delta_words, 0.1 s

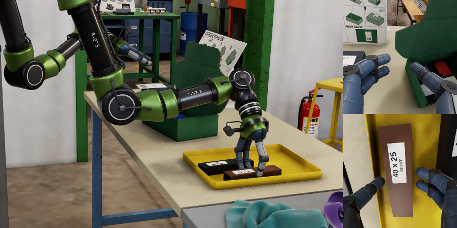R 237 552 1463, 3 100 -8, -41 9 91, 50, tips 0 -33 146, 12 34 147, -12 34 146. L -79 374 2082, 86 47 20, 23 0 -97, 32, tips 0 25 145, 12 -23 146, -12 -24 147. Base. Camera 1384, 1 26 96, 100 -3 0

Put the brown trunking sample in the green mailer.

R down 1 near 1 tipaway 0 close 5t500504499i500496500m500496500 L right 0 open 1t500500499i500500500m500500500 B500500500
